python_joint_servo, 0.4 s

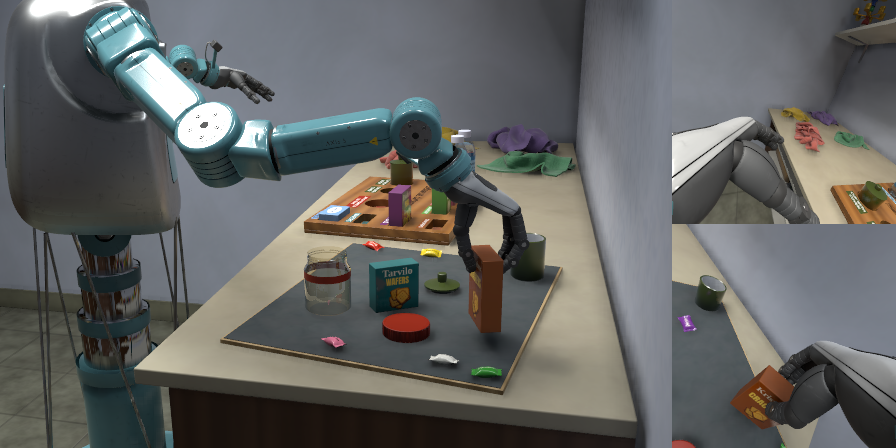R joints 35 58 0 59 57 -64 -13, 506 -648 129, 0 0 -100, 97 -25 0, 25, tips 15 26 124, 24 65 125, 7 65 125. L joints -25 45 38 138 33 -58 97, 429 430 247, 71 -41 -57, -50 -86 0, 96, tips 15 12 123, 21 -106 124, 4 -106 125. Torso joints 324. Base. Camera 4 -1550 484, 29 92 -28, 95 -30 -2
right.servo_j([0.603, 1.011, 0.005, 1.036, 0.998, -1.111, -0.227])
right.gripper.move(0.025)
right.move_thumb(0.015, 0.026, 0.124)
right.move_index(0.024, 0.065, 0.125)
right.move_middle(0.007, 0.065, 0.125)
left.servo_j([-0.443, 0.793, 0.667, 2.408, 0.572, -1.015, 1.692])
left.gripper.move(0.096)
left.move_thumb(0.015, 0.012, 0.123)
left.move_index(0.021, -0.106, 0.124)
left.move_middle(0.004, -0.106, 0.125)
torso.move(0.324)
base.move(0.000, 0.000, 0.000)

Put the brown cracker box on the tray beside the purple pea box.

right.servo_j([0.609, 0.958, -0.051, 1.185, 0.873, -1.144, -0.010])
right.gripper.move(0.010)
right.move_thumb(0.016, 0.035, 0.122)
right.move_index(0.023, 0.060, 0.124)
right.move_middle(0.006, 0.060, 0.123)
